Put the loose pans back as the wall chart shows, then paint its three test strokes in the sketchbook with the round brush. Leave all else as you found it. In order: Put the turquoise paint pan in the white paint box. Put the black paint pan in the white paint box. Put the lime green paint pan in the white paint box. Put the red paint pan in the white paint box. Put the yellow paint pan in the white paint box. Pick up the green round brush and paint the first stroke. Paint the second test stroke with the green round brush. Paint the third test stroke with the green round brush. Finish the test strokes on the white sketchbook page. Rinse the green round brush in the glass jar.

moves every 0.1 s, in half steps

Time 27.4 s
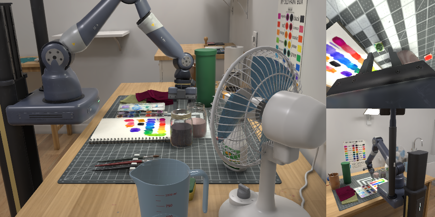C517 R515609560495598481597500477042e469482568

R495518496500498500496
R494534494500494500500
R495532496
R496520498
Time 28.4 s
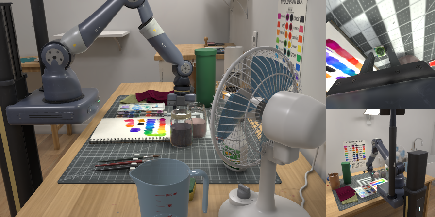C517 R514616560496598480598500480038e472486568

hold
hold
hold
hold
hold
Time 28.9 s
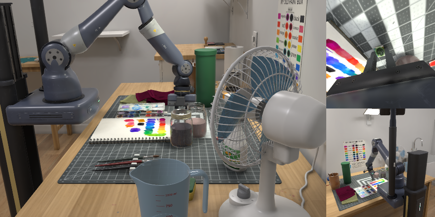C517 R514616559496598480598500480024e472487568

R498474504
R495432510
R478418529498498497500
R454438551495494496500
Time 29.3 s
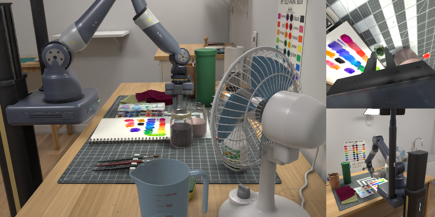C517 R511604564498598479598498481024e465478570

R438468566493490497500
R430488572495490496500
R426498574494492494500
R425498575494492494500
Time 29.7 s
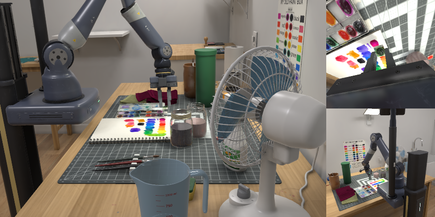C517 R498601578502597475599494487024e455471581

R426498574495492496500
R426500574495492496500
R428500573495490496500
R426498574495490496500
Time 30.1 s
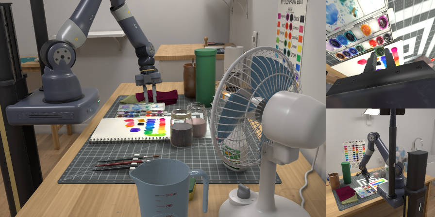C517 R481601597509595470599490496024e447469593

R434518564495492496500
R454554544496494498500
R475560523497496499500
R491532508
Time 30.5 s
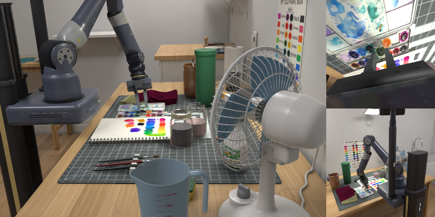C517 R472610606511594467599488500024e444474606

R498504501
hold
hold
hold
hold
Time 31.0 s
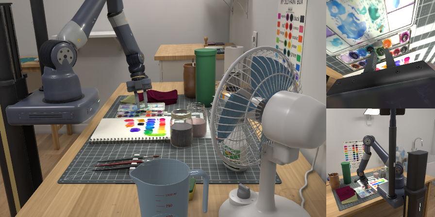C517 R472610606511594468599488500024e445475606

R502508499
R502514499
R502512499
R501506497
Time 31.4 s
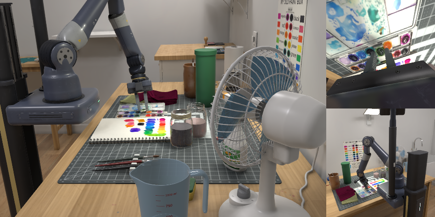C517 R473613606512594468599488500024e446477607

R499504498
R497500499
R496498500
R496500500
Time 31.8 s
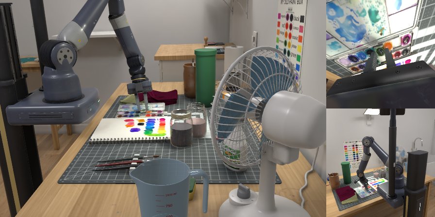C517 R473613606512594468599488500024e446477608

R497502499507500507500
R500504500516500514500
R502504499517500515500
R501504497516500514500
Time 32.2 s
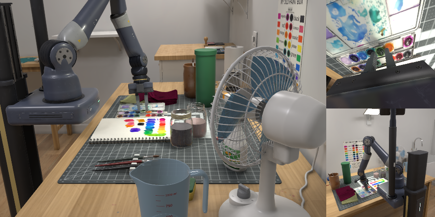C517 R473614607505597474600494499024e449476604

R501502497511500510500
hold
hold
hold
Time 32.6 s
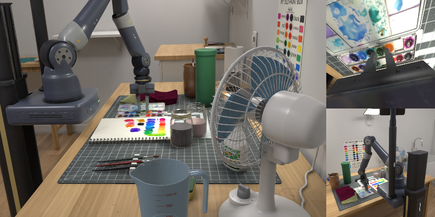C517 R473614607500598480600500499024e450476602

R499500498500500500510
R499500498500500500505
hold
hold
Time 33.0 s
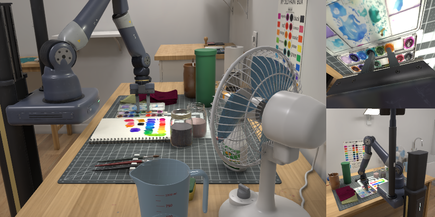C517 R473615607500598480600500499034e450476602

hold
hold
hold
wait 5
R497454499
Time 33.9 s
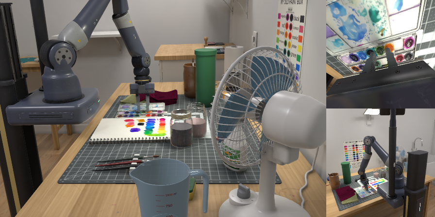C517 R473615607500598480600500499029e450476602

R498410501
R497392502
R500396500500500500512
R508404490501500502500
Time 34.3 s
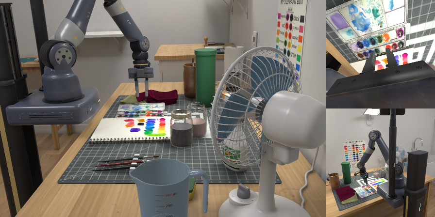C517 R473596607500598480600500499030e437463593

R523416476504500502500
R543448453510498501500
R562482434513496501500
R570498424513496501500
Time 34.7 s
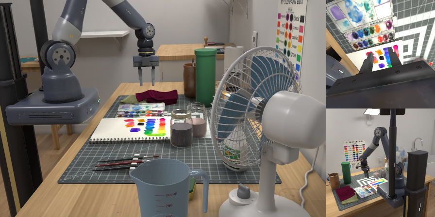C517 R479582600500599486600500501041e434458581

R570500424513496501500
R572500423514494500500
R570500424514494500500
R568498425514496500500
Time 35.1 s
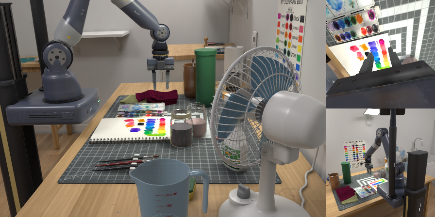C517 R497582581498600498600502505041e442460571

R568498425514496500500
R570498424514496500500
R568500425512494500500
R570498424512494500500
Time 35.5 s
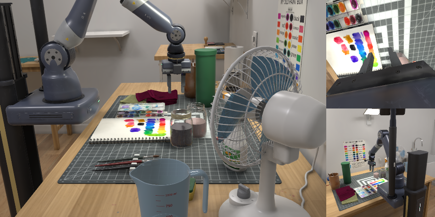C517 R512582564498600509600502509041e451465561

R568498425514496500500
R570498424514496500500
R568498425513496501500
R568498425514496500500
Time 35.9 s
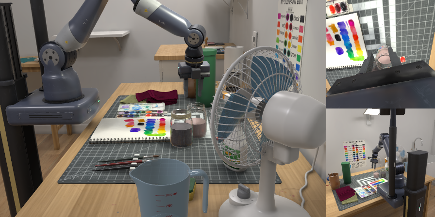C517 R525582550496598518599502512041e461475550

R567498426514496500500
R568498425514496500500
R568502425514496500500
R559516436512496500500
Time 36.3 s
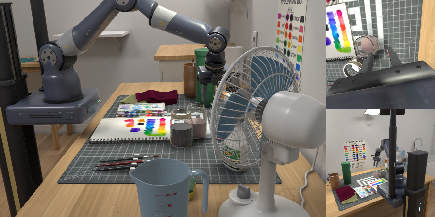C517 R542582531494595530599501515041e471491538

R548536450509496499500
R528566473
R508592490
R500602500
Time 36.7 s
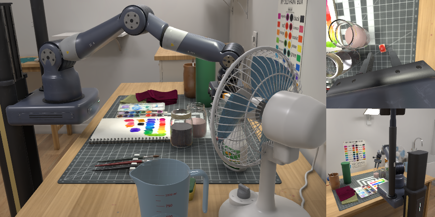C517 R548596524494594534598500517041e478509532

R498596501
R498560501
R500518500
hold
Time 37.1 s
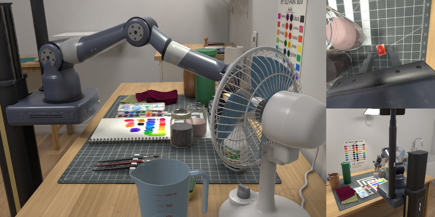C517 R548610524494594534599500517041e480517532

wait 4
R498496501
hold
R498498501
hold
hold
